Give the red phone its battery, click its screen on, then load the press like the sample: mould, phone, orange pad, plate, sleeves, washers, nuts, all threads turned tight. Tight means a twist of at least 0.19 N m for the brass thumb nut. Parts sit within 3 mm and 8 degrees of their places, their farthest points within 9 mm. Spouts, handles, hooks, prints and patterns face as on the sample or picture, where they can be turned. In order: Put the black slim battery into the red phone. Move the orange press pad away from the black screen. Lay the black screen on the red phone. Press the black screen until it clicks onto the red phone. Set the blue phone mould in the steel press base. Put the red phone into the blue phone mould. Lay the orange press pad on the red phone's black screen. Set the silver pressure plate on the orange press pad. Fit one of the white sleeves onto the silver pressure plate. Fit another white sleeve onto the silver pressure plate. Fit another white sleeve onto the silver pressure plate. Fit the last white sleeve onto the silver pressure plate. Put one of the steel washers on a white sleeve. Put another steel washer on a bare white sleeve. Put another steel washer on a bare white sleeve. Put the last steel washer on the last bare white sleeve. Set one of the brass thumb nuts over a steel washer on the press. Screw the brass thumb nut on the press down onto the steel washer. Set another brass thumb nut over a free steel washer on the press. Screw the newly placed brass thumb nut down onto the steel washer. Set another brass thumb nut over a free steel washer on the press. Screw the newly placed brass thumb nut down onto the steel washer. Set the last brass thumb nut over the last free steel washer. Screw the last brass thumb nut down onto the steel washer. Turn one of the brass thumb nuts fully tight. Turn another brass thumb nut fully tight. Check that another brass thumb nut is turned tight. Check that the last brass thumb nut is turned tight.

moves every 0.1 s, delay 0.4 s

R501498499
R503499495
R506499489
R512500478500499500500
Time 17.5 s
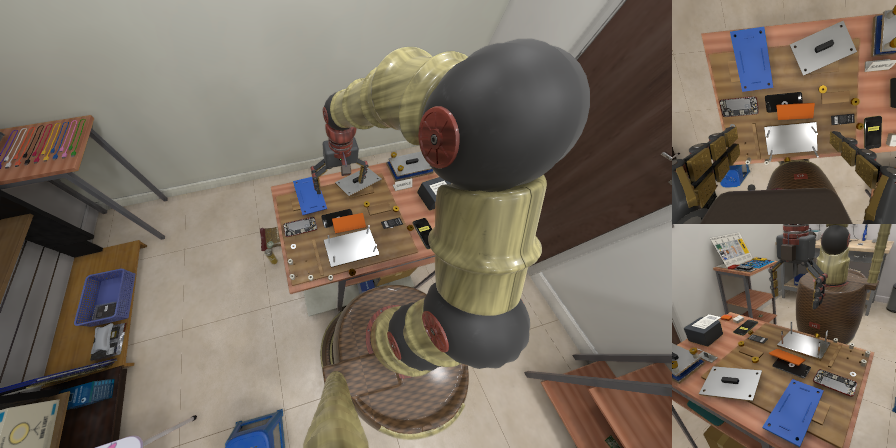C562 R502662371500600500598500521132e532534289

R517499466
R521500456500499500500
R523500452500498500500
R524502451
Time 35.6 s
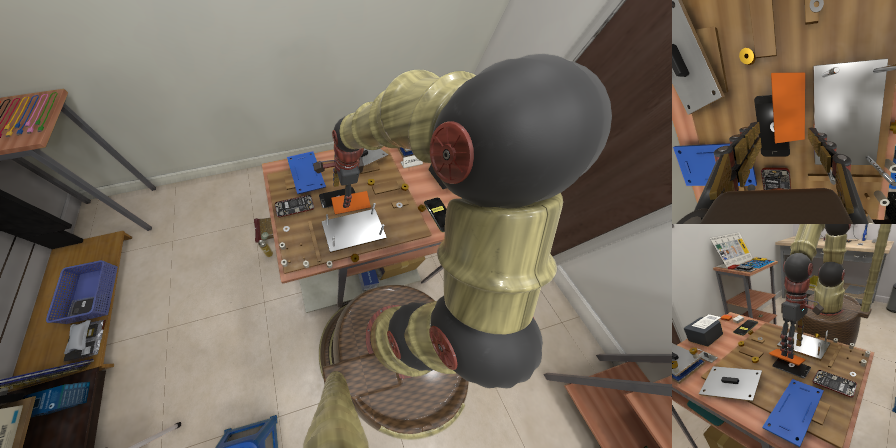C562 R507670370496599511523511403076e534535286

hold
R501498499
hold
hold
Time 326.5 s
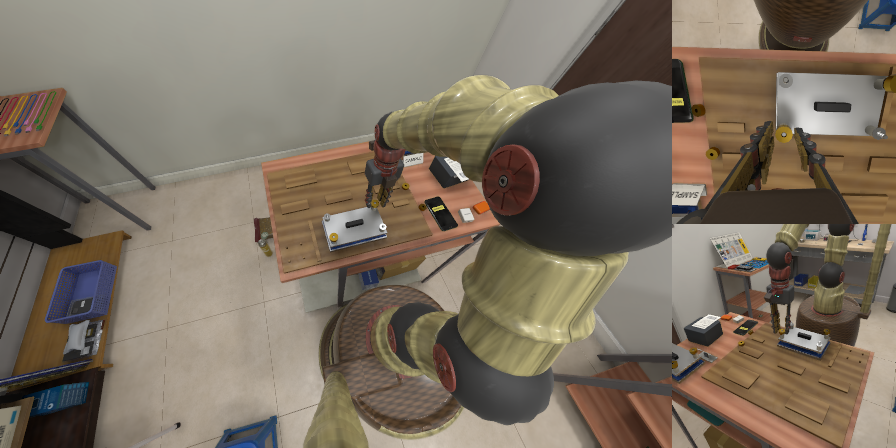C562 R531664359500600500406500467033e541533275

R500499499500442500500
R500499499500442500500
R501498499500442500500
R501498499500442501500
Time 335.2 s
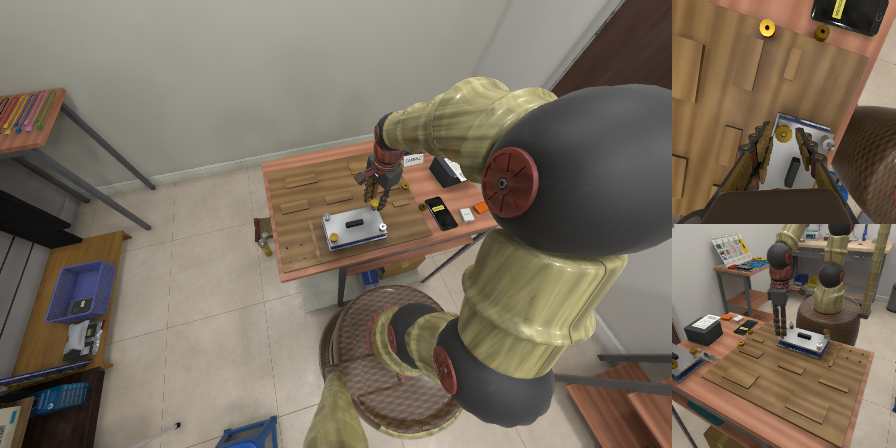C562 R531665358500600500557500418037e541533275

R510484501500500502500
R520489502500499503500
R535497505500498505500
R546503508499497507500
R553507509498496508500
R555507509499496508500
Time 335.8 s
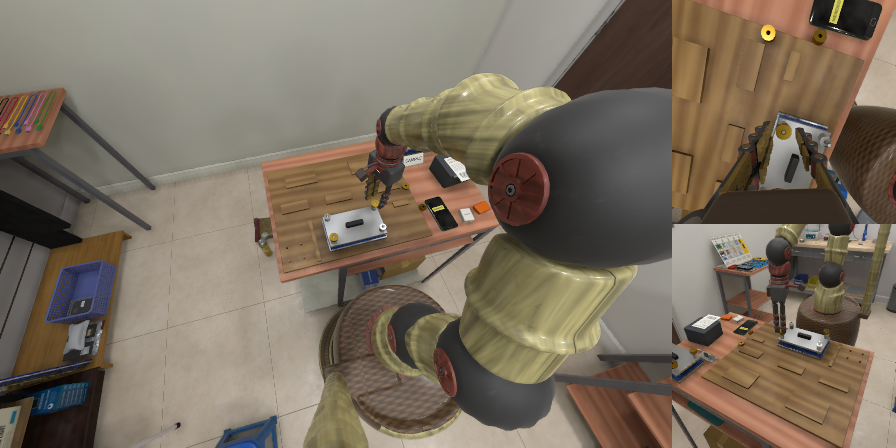C562 R532661359500600500557500418037e542532273

R555507509499497508500
R554506508499497507500
R552507508498497507500
R548508508498497506500
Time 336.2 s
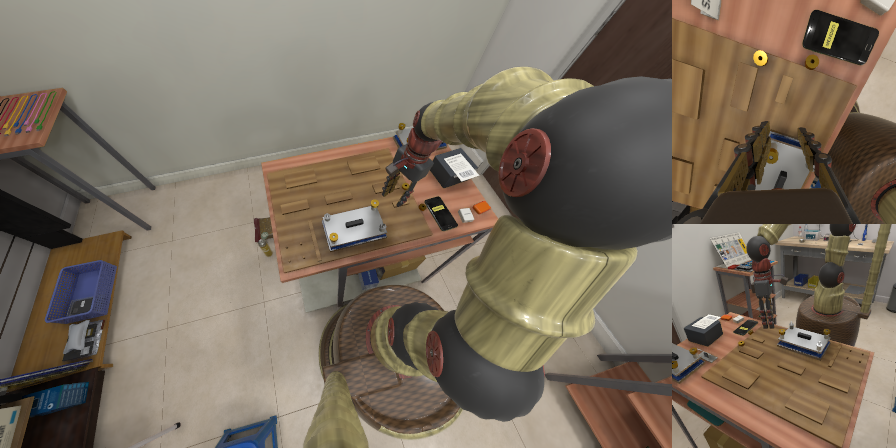C562 R550661362489599498560505420044e546533278

R535514505499498504500
R519520502500499502500
R505521500
R499516499500500499500
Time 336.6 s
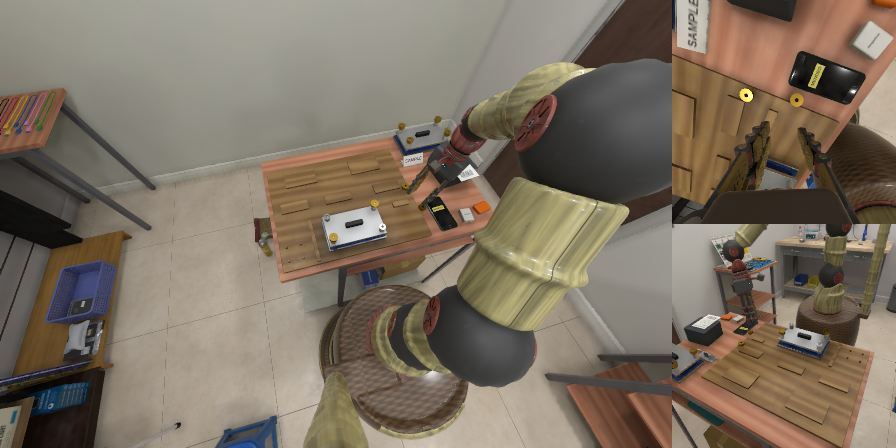C562 R572664366477597495563511423044e556537289

R498509499
hold
hold
hold
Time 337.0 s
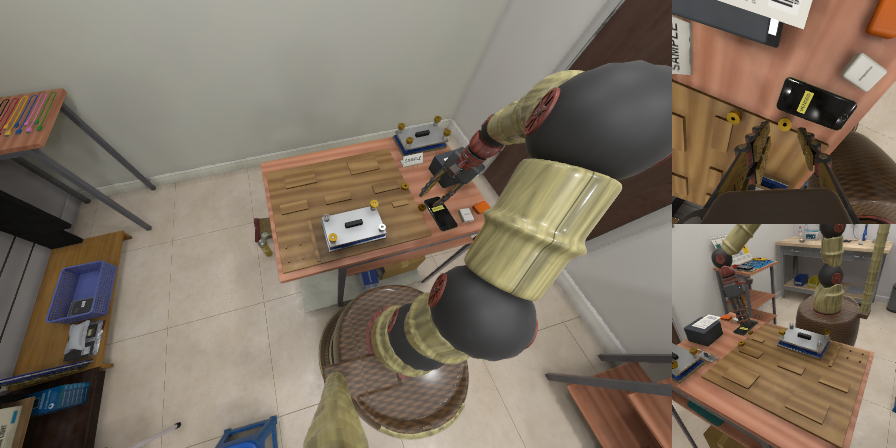C562 R581672367472596494563513424044e563542297

hold
R499498499
R498498499
hold
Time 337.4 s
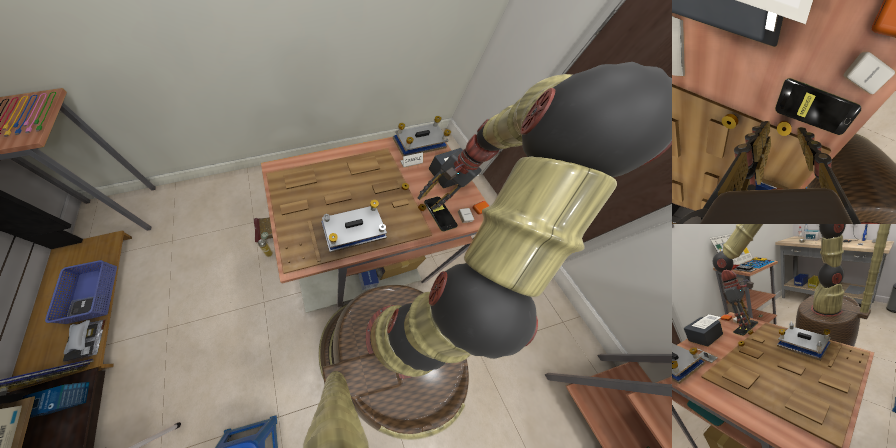C562 R581675368473596494564513424044e564543298

R498498498
hold
hold
hold
hold
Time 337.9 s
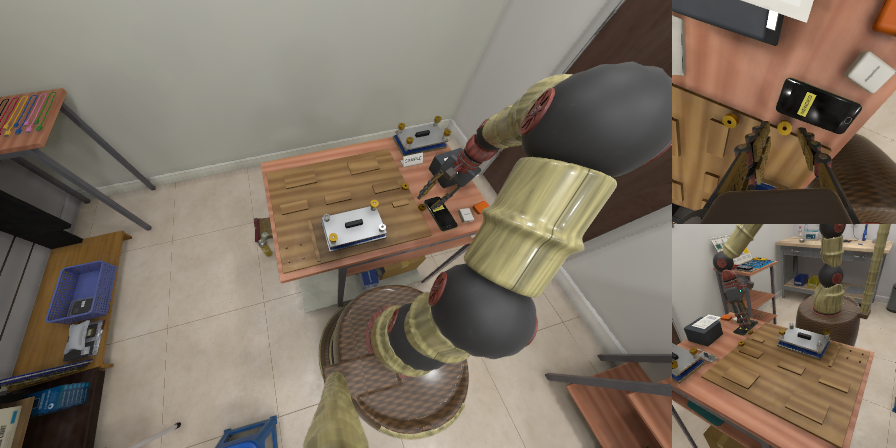C562 R581675368473596494564513424044e564543298

hold
R499502499499502500500
R498506499498504500500
R496511498497506500500
R495514498497507500500
R495514497498505500500
R496510498
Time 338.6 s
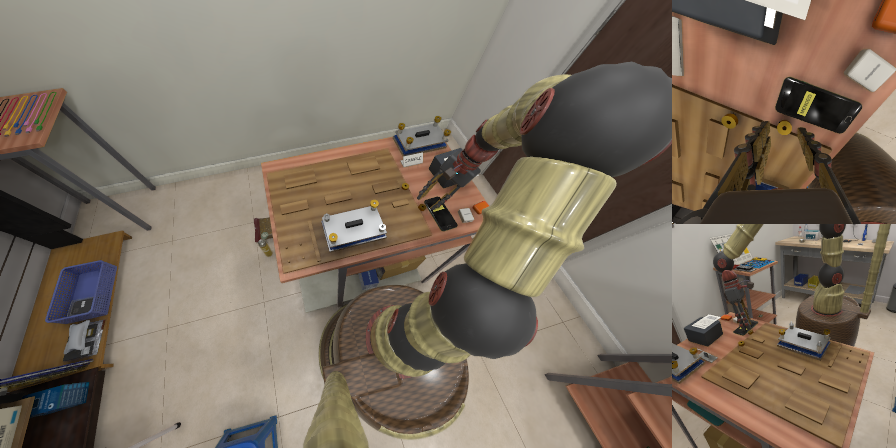C562 R581676367473596493562512423044e564543299

R497504498
hold
hold
R500498499500500500476
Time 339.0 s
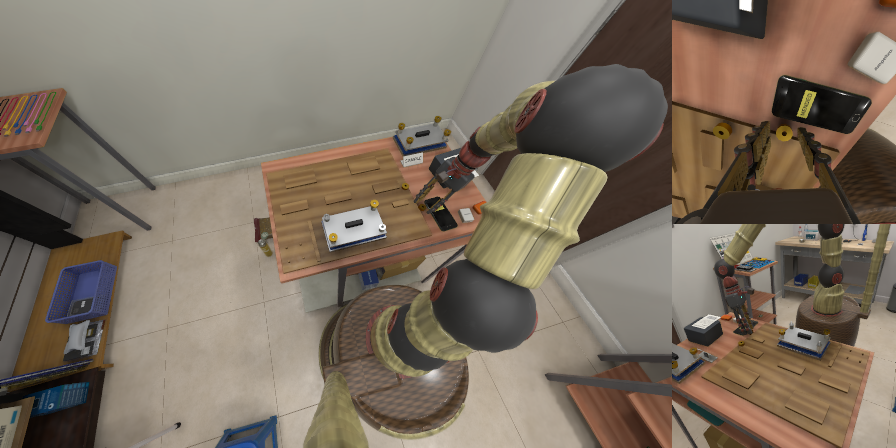C562 R579682367472596492556509418044e565545302

hold
hold
hold
hold
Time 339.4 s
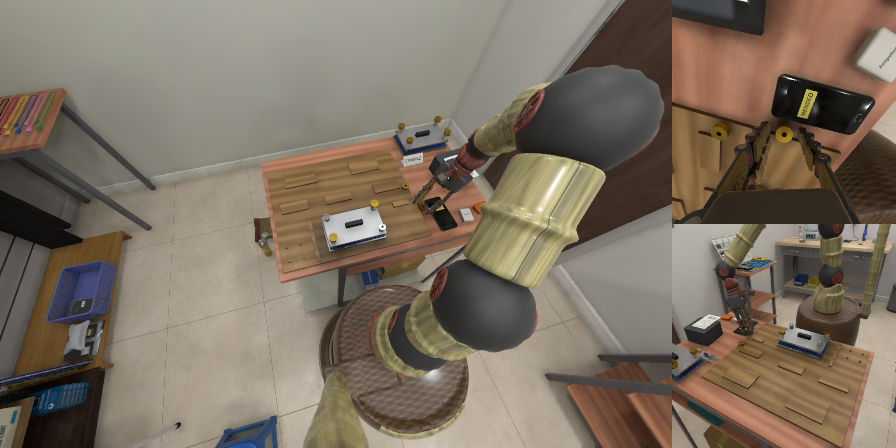C562 R579683367472596492556509418044e565546302

hold
hold
hold
hold
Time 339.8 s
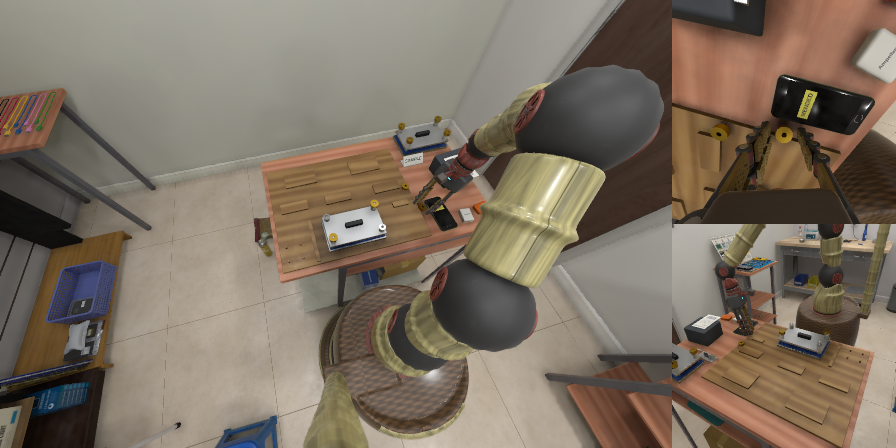C562 R579683367472596492556509418039e565546302

hold
R499498499500500500492
hold
hold
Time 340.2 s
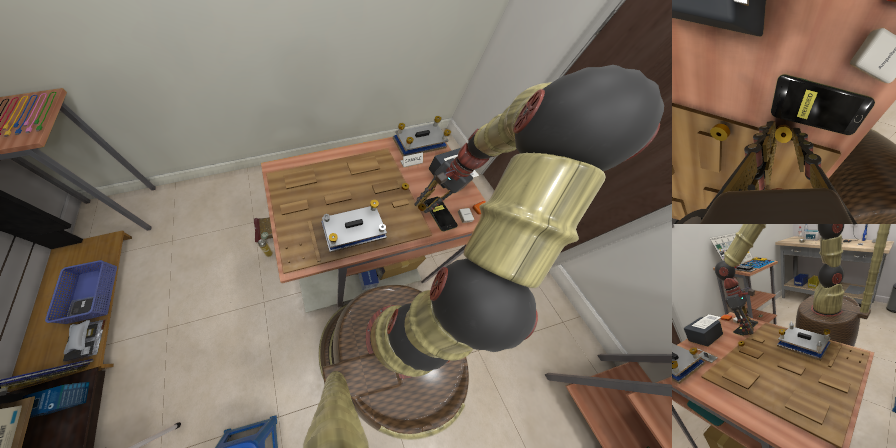C562 R579683367472596492556509418026e565546302

hold
hold
hold
R499491499
R499481499
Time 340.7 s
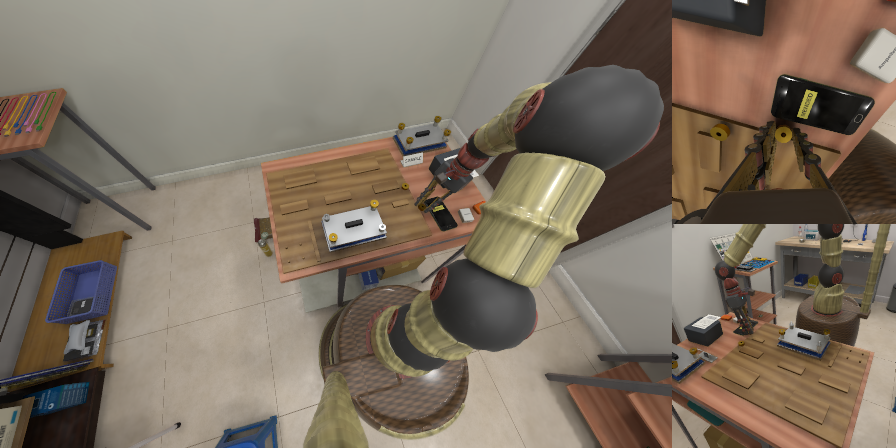C562 R579683367472596492556509418025e565546302

R499464498500498500500
R498453497500495500500
R494450495501486499500
R490457491501476499500
R487470490501468498500
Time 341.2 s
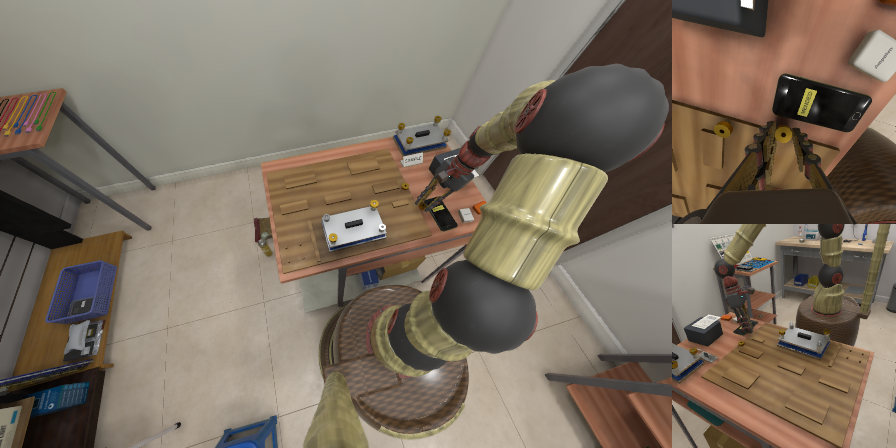C562 R579679367472596492556509418025e564544300

R487484489501465498500
R486494488501464498500
R486497488501463498500
R486498488502463499500
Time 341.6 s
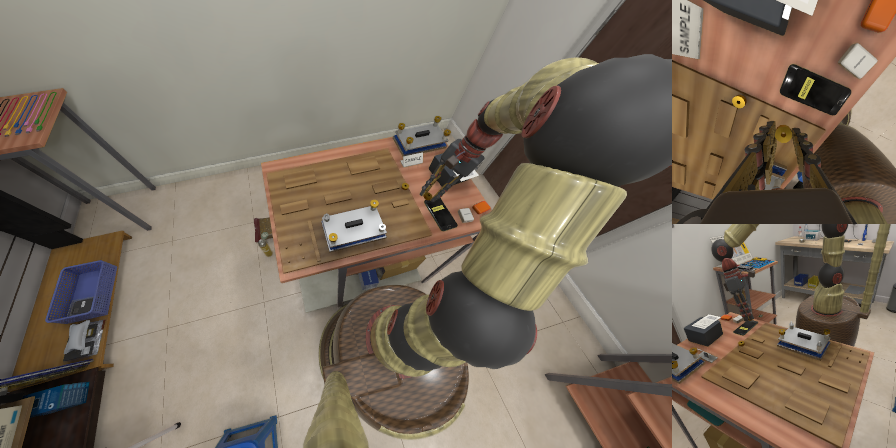C562 R577661365475596488571510430025e559538292

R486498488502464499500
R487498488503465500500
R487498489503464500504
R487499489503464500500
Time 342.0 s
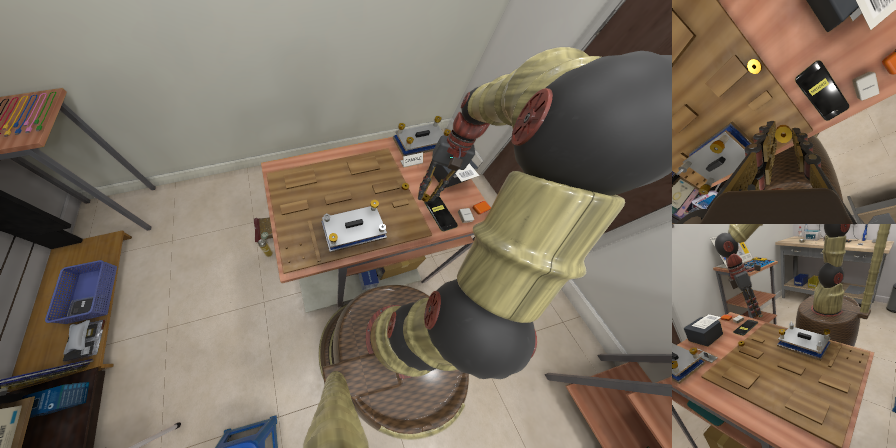C562 R572657361487597480596508475025e553536289

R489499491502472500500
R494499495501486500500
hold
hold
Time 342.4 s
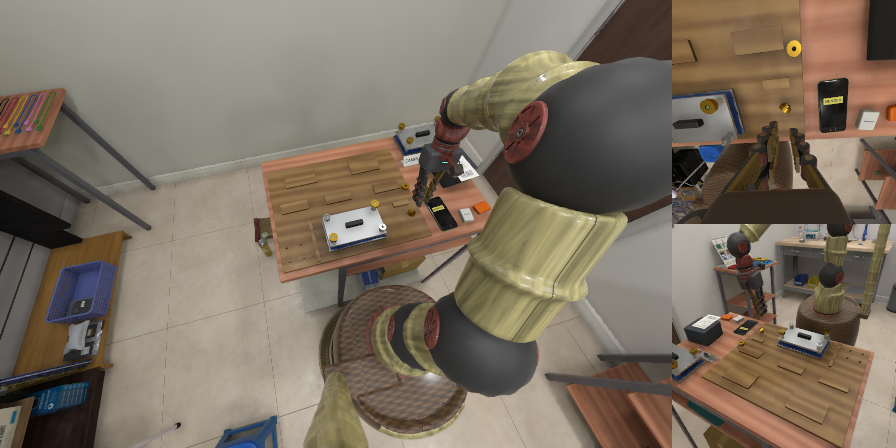C562 R566657356499598480596507526018e549534283

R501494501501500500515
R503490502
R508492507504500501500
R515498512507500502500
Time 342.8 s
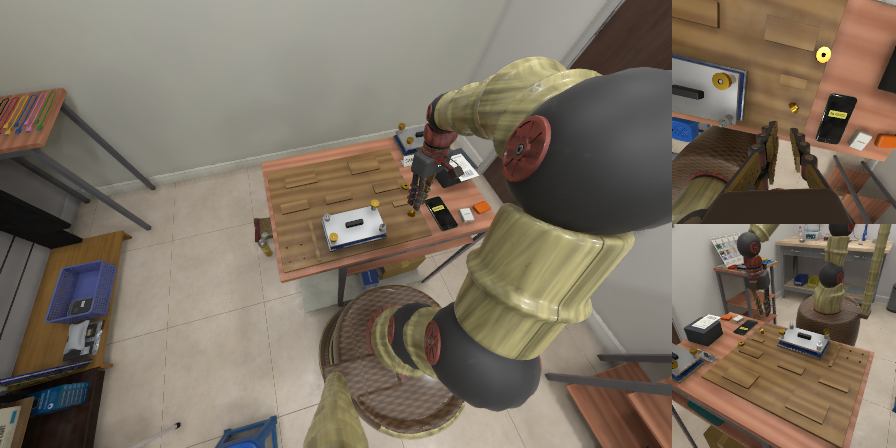C562 R563657354504598482586506550019e547533279

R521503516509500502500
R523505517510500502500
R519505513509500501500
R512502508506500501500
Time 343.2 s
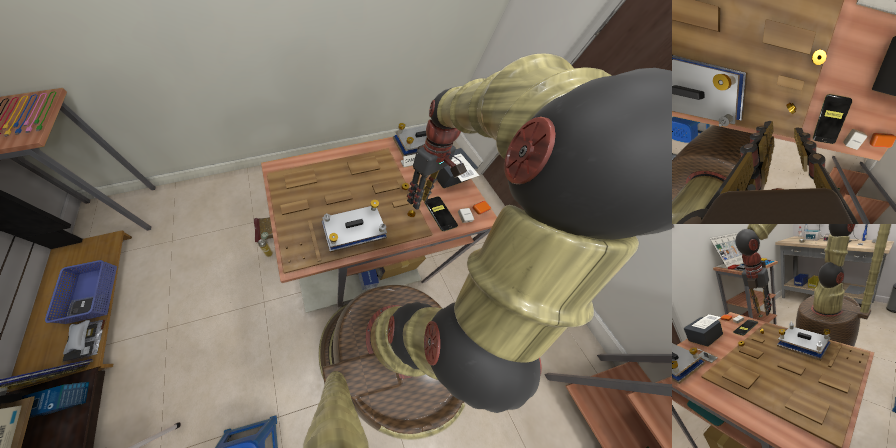C562 R565655356504599485586505551034e547533278

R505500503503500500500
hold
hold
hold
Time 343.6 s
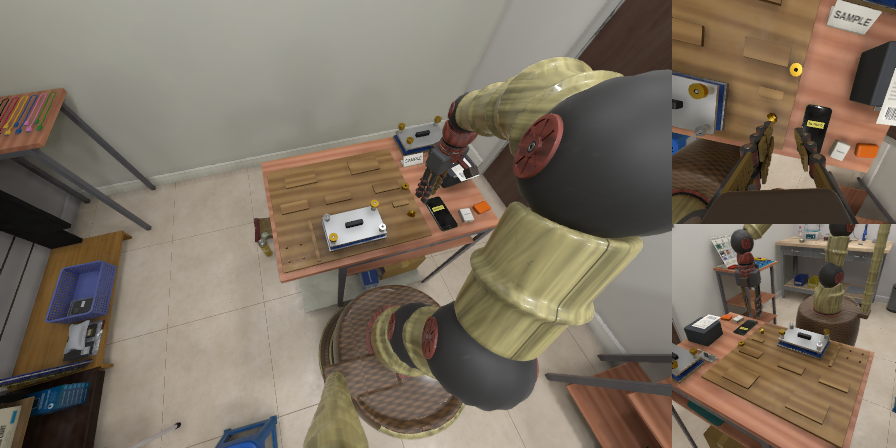C562 R573657363500600497586501551034e549534278

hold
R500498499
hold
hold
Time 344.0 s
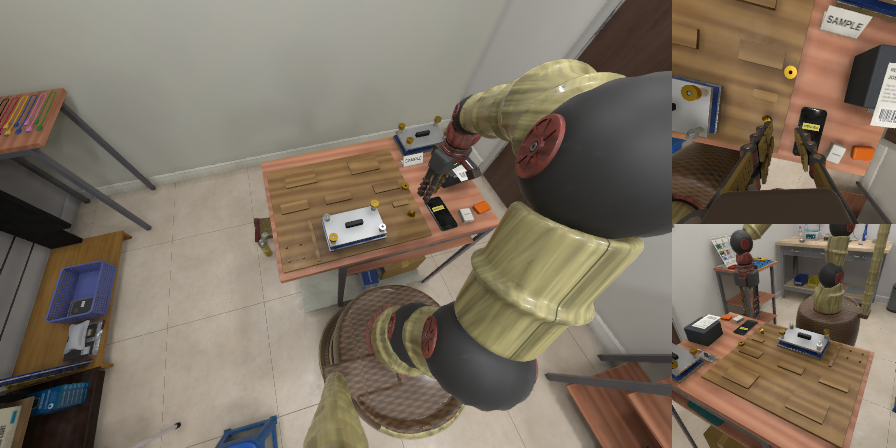C562 R574658364500600500586500551034e549534278

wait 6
R498500502500496500510
R497501506500491500500
R495504514500482500500
R492507521500474500500
R489510528500465500500
R487512533501459501500
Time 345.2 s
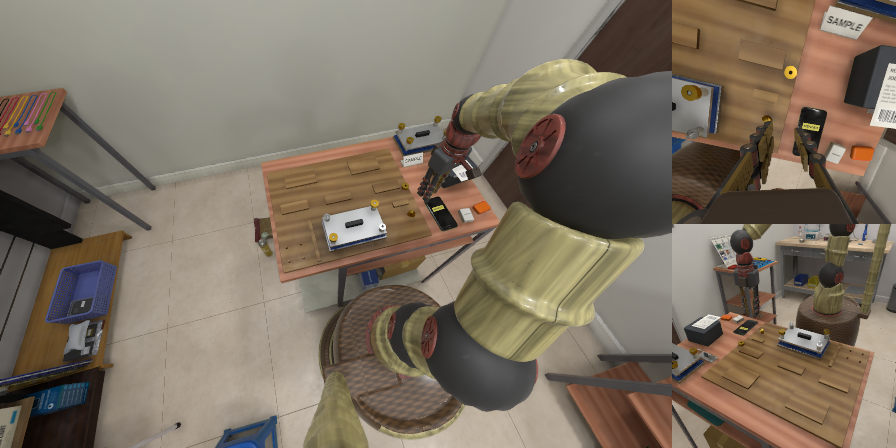C562 R574658364500600500585500553034e549534279

R487512534501457501500
R488511532501459500500
R490513526501466500500
R492514518501476500500
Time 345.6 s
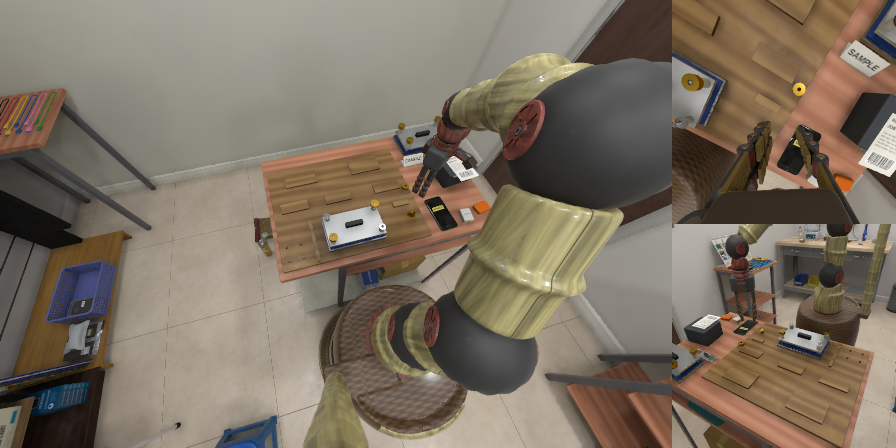C562 R571661373501600499561500579043e550536287

R496514509501487500500
R499512503501494500500
R500507499
hold
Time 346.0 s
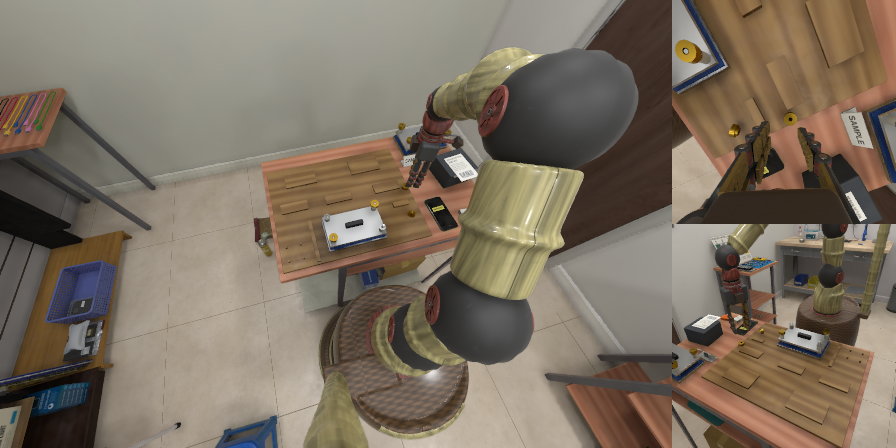C562 R566667386500600499509501600044e551541299

hold
hold
hold
hold
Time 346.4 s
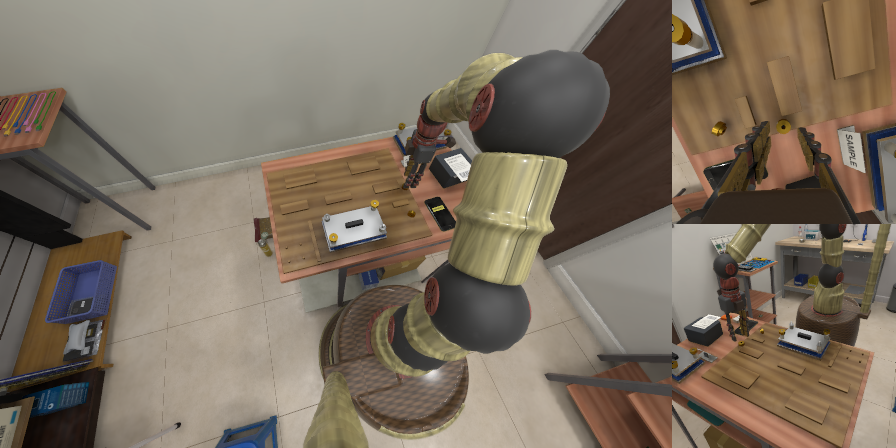C562 R565672388500600500496500600044e551543303

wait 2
R499502499
R499507499
R499513499
R500516499
R500515499
R500510499
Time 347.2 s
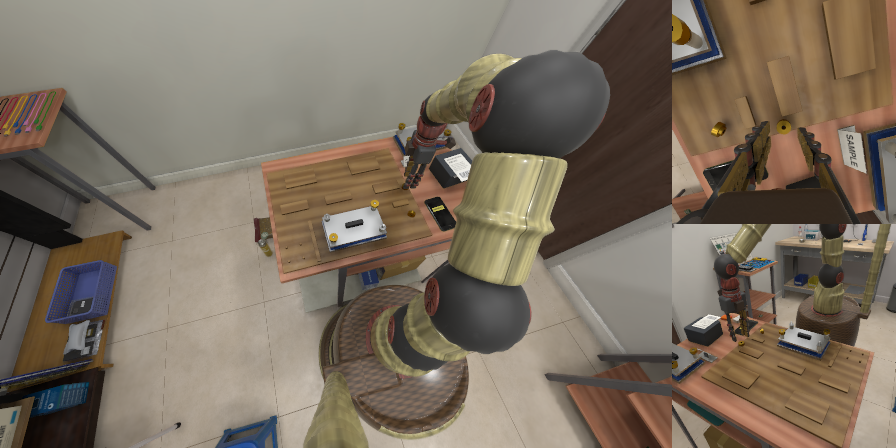C562 R565673388500600500496500600044e551543304

hold
R499500499
hold
R500499499500500501476
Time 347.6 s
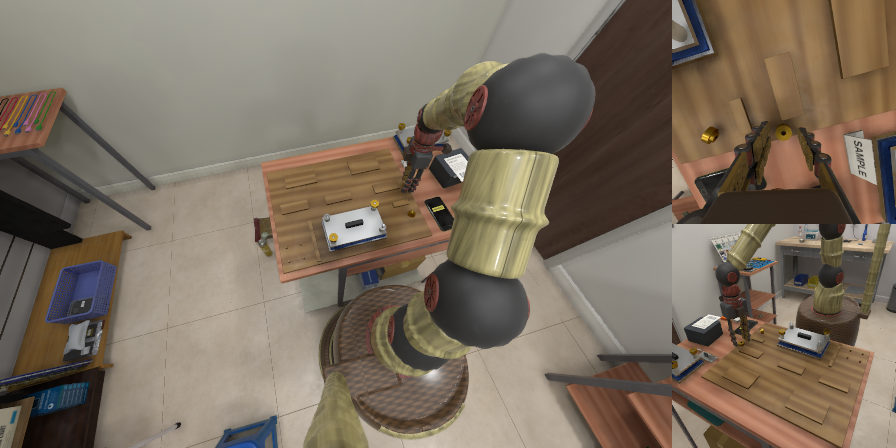C562 R565679388500600500496500600044e552545307

hold
hold
hold
hold
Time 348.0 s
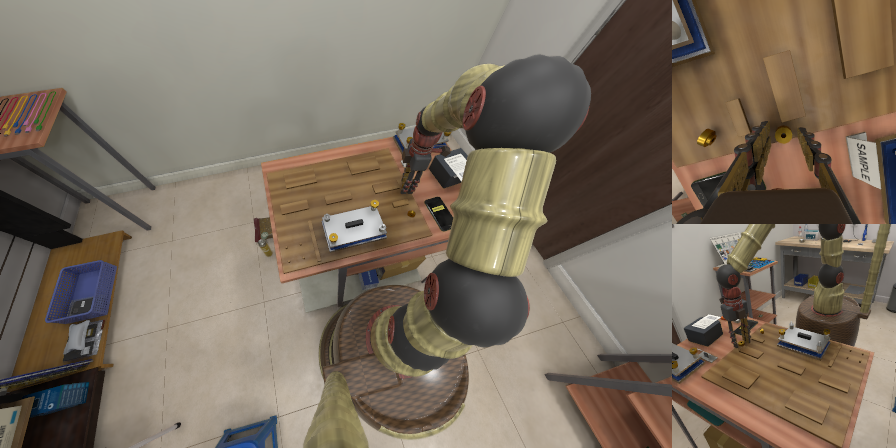C562 R565681388500600500496500600044e552546307

hold
hold
hold
hold
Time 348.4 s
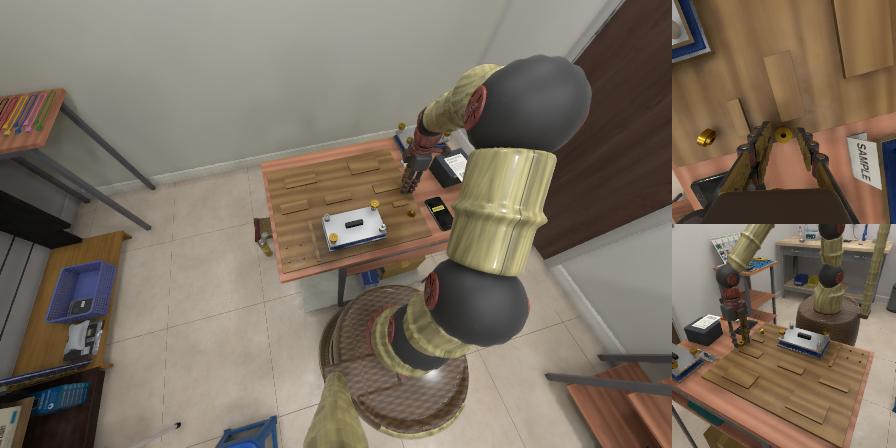C562 R565681388499600500496500600036e552546307

R500498499500500499492
hold
R499498499500500500500
hold
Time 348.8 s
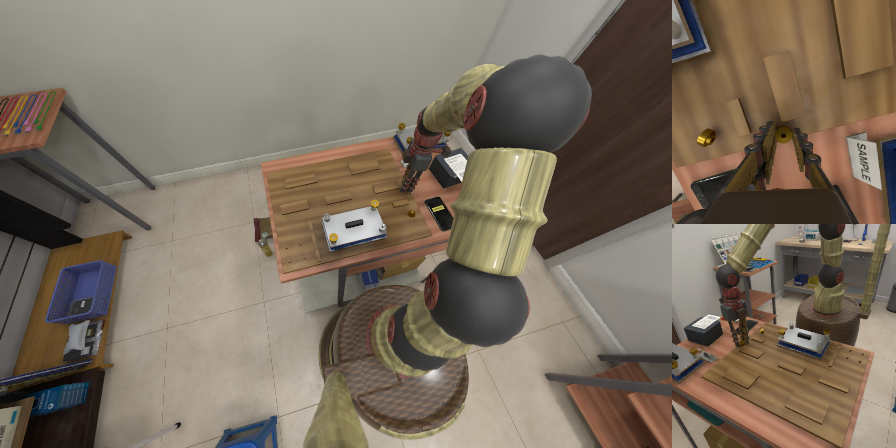C562 R565681388499600500496500600026e552546307

hold
hold
hold
hold
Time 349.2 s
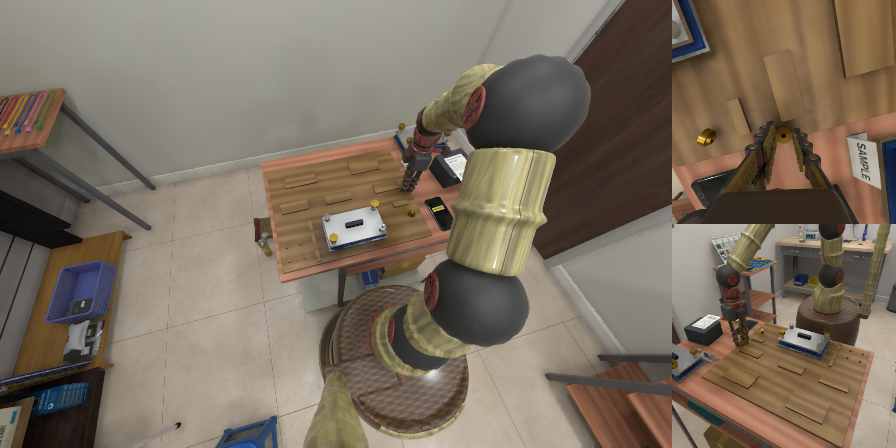C562 R565681388500600500496500600025e552546307

R500491499
R500482499
R499467497500499500500
R497456494500497500500
R492452486500490500500
R487458475500483500500
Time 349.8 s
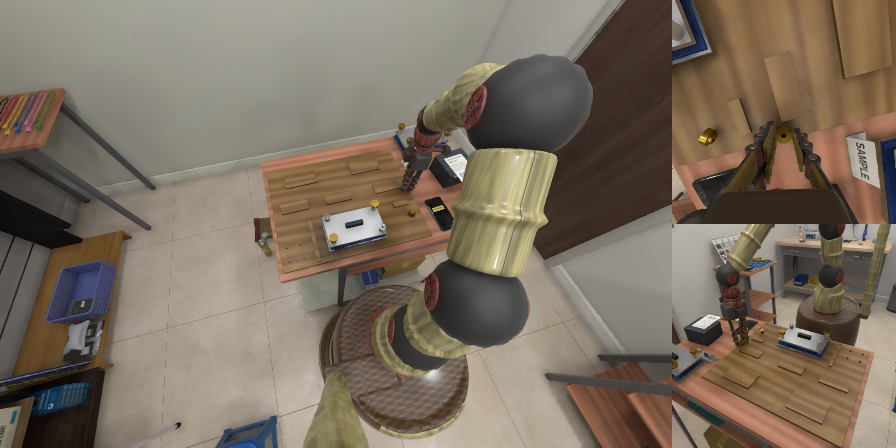C562 R565679388500600500496500600025e552546307

R480471463500474500500
R476485454499468500500
R474495450499464500500
R474498450499463500500
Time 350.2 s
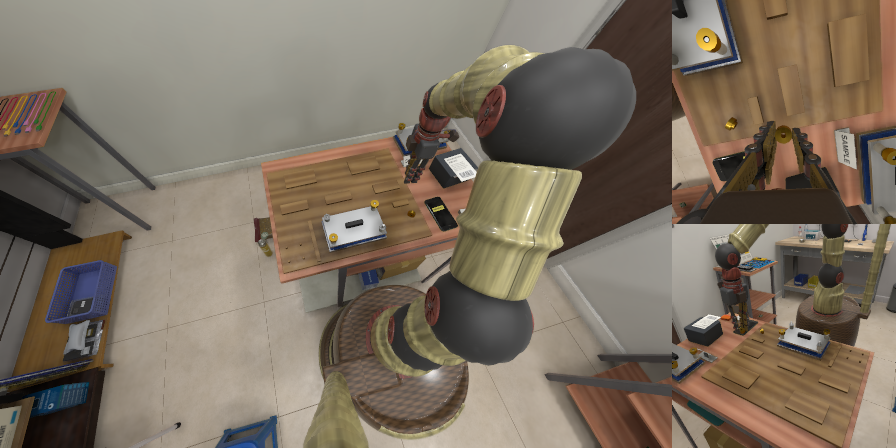C562 R563663384500600500486500599025e550540297

R474499449499463501500
R474499449499464501500
R474499449499464501500
R474499451499464500500
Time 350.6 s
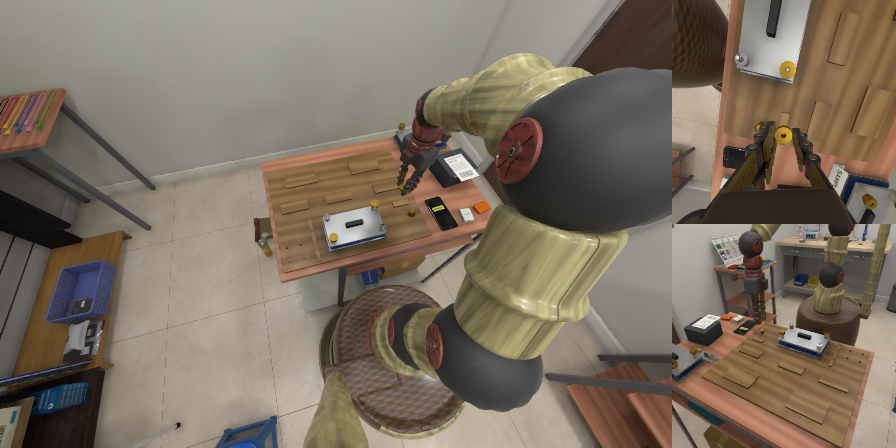C562 R553657367501600501444500583025e546534279

R478500458499469501500
R483501467499475501500
R490505479499484501500
R495508489499492501500
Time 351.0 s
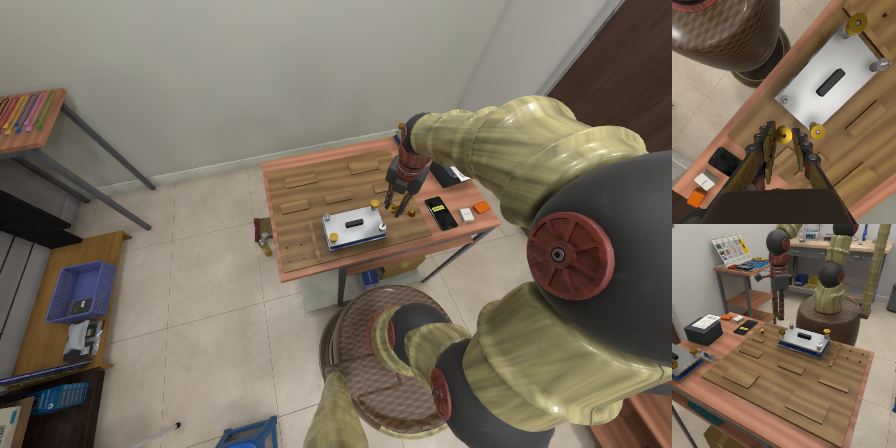C562 R543657346501600501410500544025e543531260

R499506496
hold
R501499499
hold
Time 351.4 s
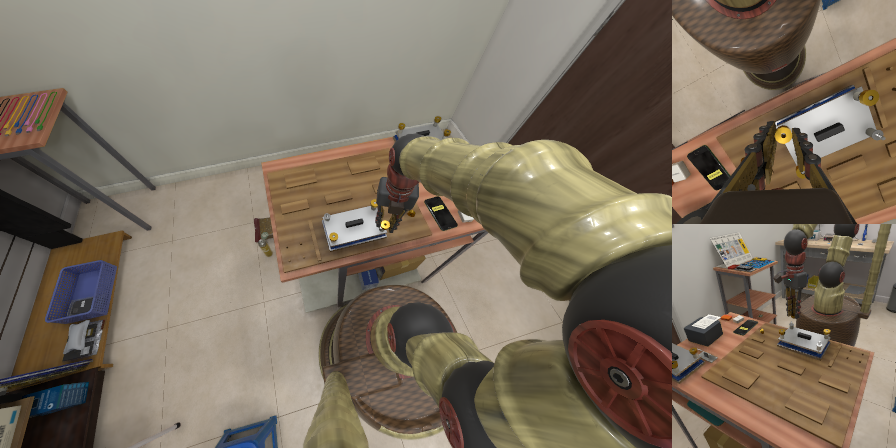C562 R536659335500600500401500514025e544532248

hold
hold
R502499500
hold
